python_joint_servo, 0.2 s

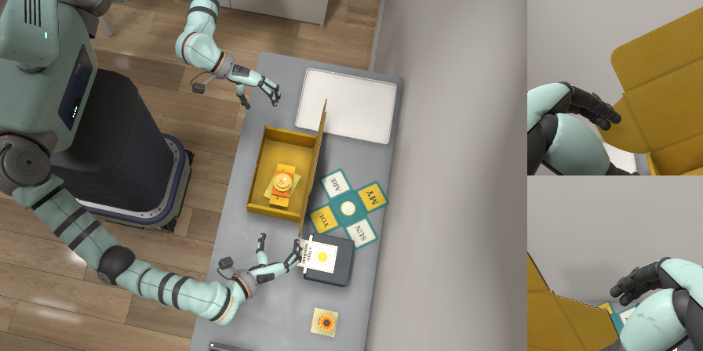R joints 62 43 2 61 111 -83 48, 688 -263 228, 1 89 -45, 100 -1 1, 65, tips 13 0 105, 18 77 105, 3 78 105. L joints 90 54 -59 118 66 -97 131, 574 56 244, 40 -33 -85, -91 -21 -35, 59, tips 13 -5 104, 17 -75 106, 3 -78 105. Torso joints 195. Base. Camera 684 -408 1280, -6 27 -96, 98 21 0
right.servo_j([1.078, 0.748, 0.030, 1.070, 1.930, -1.442, 0.831])
right.gripper.move(0.065)
right.move_thumb(0.013, 0.000, 0.105)
right.move_index(0.018, 0.077, 0.105)
right.move_middle(0.003, 0.078, 0.105)
left.servo_j([1.566, 0.942, -1.036, 2.065, 1.151, -1.691, 2.278])
left.gripper.move(0.059)
left.move_thumb(0.013, -0.005, 0.104)
left.move_index(0.017, -0.075, 0.106)
left.move_middle(0.003, -0.078, 0.105)
torso.move(0.195)
base.move(0.000, 0.000, 0.000)

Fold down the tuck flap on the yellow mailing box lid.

right.servo_j([1.123, 0.723, 0.031, 0.954, 1.922, -1.439, 0.749])
right.gripper.move(0.050)
right.move_thumb(0.013, 0.009, 0.105)
right.move_index(0.018, 0.072, 0.105)
right.move_middle(0.003, 0.071, 0.105)
left.servo_j([1.636, 0.854, -1.020, 1.874, 1.147, -1.583, 2.088])
left.gripper.move(0.048)
left.move_thumb(0.013, -0.011, 0.104)
left.move_index(0.017, -0.069, 0.105)
left.move_middle(0.003, -0.068, 0.105)
base.move(0.000, 0.000, 0.001)
